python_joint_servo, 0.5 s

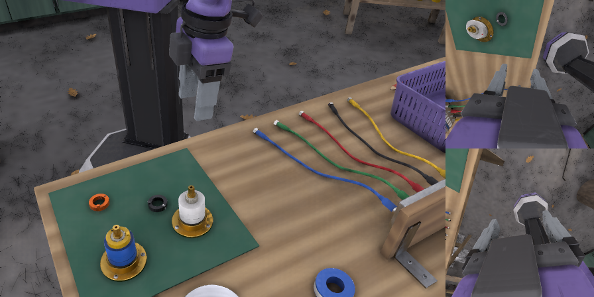R joints 133 -5 70 66 103 110 -153, 457 93 264, 0 0 -100, 0 -100 0, 94. L joints 142 9 -23 76 39 -80 -54, 554 418 148, 2 -12 -99, -73 -68 7, 53. Torso joints 645. Camera 1063 600 506, -74 -19 -65, -27 96 3
right.servo_j([2.326, -0.081, 1.219, 1.150, 1.798, 1.912, -2.668])
right.gripper.move(0.094)
left.servo_j([2.475, 0.156, -0.407, 1.333, 0.674, -1.403, -0.949])
left.gripper.move(0.053)
torso.move(0.645)

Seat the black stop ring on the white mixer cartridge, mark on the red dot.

right.servo_j([2.326, -0.081, 1.219, 1.150, 1.798, 1.913, -2.669])
left.servo_j([2.029, 0.267, -0.158, 0.712, 0.686, -1.576, -1.174])
left.gripper.move(0.048)
